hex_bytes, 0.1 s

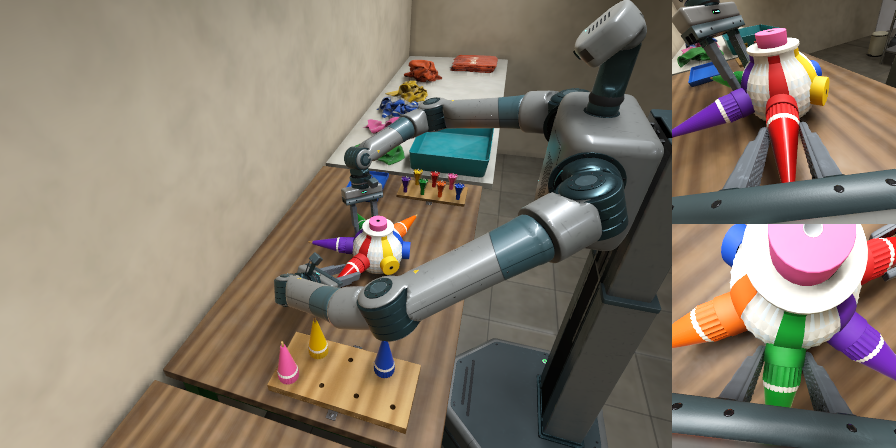R 58 864 1128, 8 97 -24, -95 0 -32, 55. L -7 860 927, 60 43 68, 75 0 -66, 46. Base. Camera 930, -3 59 81, 100 5 0

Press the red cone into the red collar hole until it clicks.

8008008008008008009D88197FF83D800800800AB9800800800
